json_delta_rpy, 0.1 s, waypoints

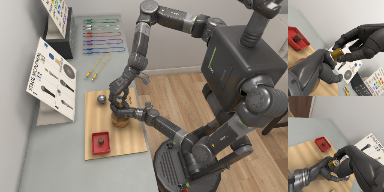R 481 -74 170, 1 1 -100, 92 38 1, 18, tips 15 30 123, 23 63 125, 6 63 124, -10 43 56, -22 41 51. L 513 -130 123, 49 -87 10, -87 -49 1, 8, tips 15 -16 124, 17 -40 87, 4 -38 71, -10 -34 65, -20 -32 63. Base. Camera 525 587 951, -16 -65 -74, -98 18 5

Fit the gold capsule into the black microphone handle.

{"right": {"position": {"x": -1.4, "y": -3.5, "z": -10.9}, "rotation": {"roll": -0.6, "pitch": 0.3, "yaw": -0.1}, "grip": 0.04, "thumb": {"thumb_x": 5.0, "thumb_y": 35.4, "thumb_z": -15.5}, "index": {"index_x": -2.5, "index_y": -17.6, "index_z": -6.0}, "middle": {"middle_x": -0.1, "middle_y": -16.6, "middle_z": -7.0}, "ring": {"ring_x": 0.6, "ring_y": -1.4, "ring_z": 0.8}, "little": {"little_x": 0.7, "little_y": -0.7, "little_z": 0.9}}, "left": {"position": {"x": 1.9, "y": -0.6, "z": 5.8}, "rotation": {"roll": 2.2, "pitch": 0.5, "yaw": 0.6}, "grip": 0.10, "thumb": {"thumb_x": 0.1, "thumb_y": -0.1, "thumb_z": 0.0}, "index": {"index_x": 0.0, "index_y": -0.1, "index_z": -0.2}, "middle": {"middle_x": 0.5, "middle_y": -3.0, "middle_z": -6.6}, "ring": {"ring_x": -0.3, "ring_y": -3.3, "ring_z": -5.7}, "little": {"little_x": 2.1, "little_y": 0.9, "little_z": 0.9}}, "base": {"forward": -0.2, "left": -0.4, "turn_left": 0.0}}
